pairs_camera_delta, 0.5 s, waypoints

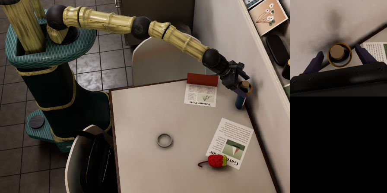R 436 -45 1453, 76 50 42, -25 81 -53, 88. Camera 1355, -6 -56 -83

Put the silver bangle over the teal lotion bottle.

position x=-8 y=-6 z=-7
